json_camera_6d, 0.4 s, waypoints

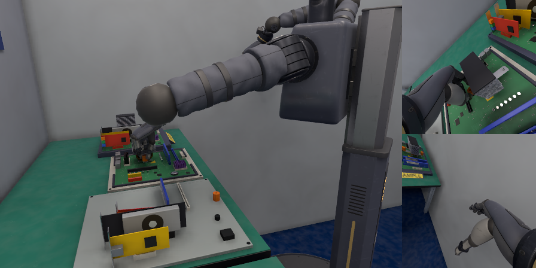R 243 -321 1383, 3 96 28, -80 -15 59, 96, tips 15 -12 123, 21 106 124, 4 106 125, -13 107 122, -28 104 102. L -196 75 984, 3 96 29, 98 -8 16, 0, tips 7 -38 124, 23 -59 126, 6 -45 70, -10 -41 63, -22 -41 56. Base. Camera 388, -3 -96 -29
{"right": {"position": [0.243, -0.321, 1.383], "rotation": [-0.603, 0.247, -0.759, -0.797, -0.146, 0.586], "gripper": 0.096, "thumb": [0.015, -0.012, 0.123], "index": [0.021, 0.106, 0.124], "middle": [0.004, 0.106, 0.125], "ring": [-0.013, 0.107, 0.122], "little": [-0.028, 0.104, 0.102]}, "left": {"position": [-0.196, 0.075, 0.984], "rotation": [-0.173, -0.280, 0.944, 0.984, -0.079, 0.158], "gripper": 0.000, "thumb": [0.007, -0.038, 0.124], "index": [0.023, -0.059, 0.126], "middle": [0.006, -0.045, 0.070], "ring": [-0.010, -0.041, 0.063], "little": [-0.022, -0.041, 0.056]}, "base": [0.000, 0.000, 0.000]}

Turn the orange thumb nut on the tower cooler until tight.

{"right": {"position": [0.243, -0.322, 1.382], "rotation": [-0.603, 0.247, -0.759, -0.797, -0.146, 0.586], "gripper": 0.096, "thumb": [0.015, -0.012, 0.123], "index": [0.021, 0.106, 0.124], "middle": [0.004, 0.106, 0.125], "ring": [-0.013, 0.107, 0.122], "little": [-0.028, 0.104, 0.102]}, "left": {"position": [-0.196, 0.075, 0.983], "rotation": [-0.181, -0.276, 0.944, 0.983, -0.084, 0.164], "gripper": 0.000, "thumb": [0.001, -0.036, 0.124], "index": [0.029, -0.059, 0.126], "middle": [0.006, -0.045, 0.070], "ring": [-0.010, -0.041, 0.062], "little": [-0.021, -0.041, 0.055]}, "base": [0.000, 0.000, 0.001]}
